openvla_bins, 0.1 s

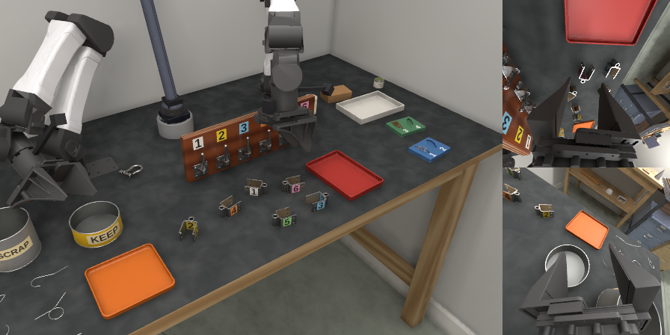R -336 48 847, 68 69 -22, -37 6 -93, 75. L 115 -53 999, 4 94 33, 47 28 -84, 52. Camera 645, -1 -81 -59

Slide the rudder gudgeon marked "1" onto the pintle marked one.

128 128 128 128 128 128 255 115 136 122 138 143 144 178
